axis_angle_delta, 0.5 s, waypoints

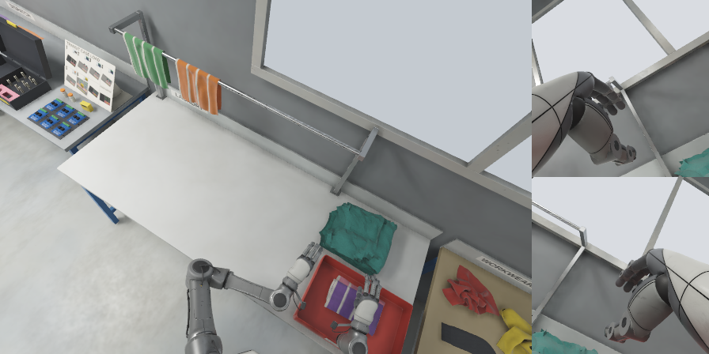R 639 -104 311, 89 16 -43, 44 0 90, 61, tips 12 12 134, 25 89 135, 7 89 135, -11 90 132. L 637 116 312, 89 -12 -43, -44 0 -90, 61, tips 12 -12 134, 25 -90 135, 7 -89 135, -12 -90 132. Base. Camera 161 213 1461, 50 19 -84, 51 -86 11

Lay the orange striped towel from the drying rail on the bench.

right position: 0.1 0.1 0.0; rotation: -0.83 0.51 -0.22 0.1; gripper: 6.2; thumb: 0.0 0.0 0.0; index: 0.0 0.0 0.0; middle: 0.0 0.0 0.0; ring: 0.0 0.0 0.0
left position: 0.1 0.1 -0.1; rotation: -0.81 0.54 -0.22 0.1; gripper: 6.1; thumb: 0.0 0.1 -0.1; index: 0.0 0.0 0.0; middle: 0.0 0.0 0.0; ring: 0.0 0.0 0.0
base: 2.4 13.5 0.0
